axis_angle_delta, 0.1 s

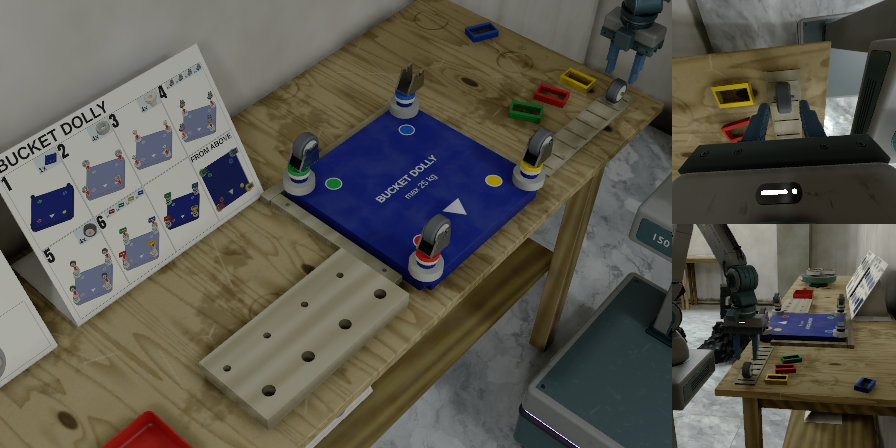R -70 -318 79, 0 0 -100, 2 100 0, 40. Base. Camera 1440 255 1200, -52 -46 -72, -67 74 1

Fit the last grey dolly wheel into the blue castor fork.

position: 0.0 0.0 -2.0
base: 0.0 0.0 0.0
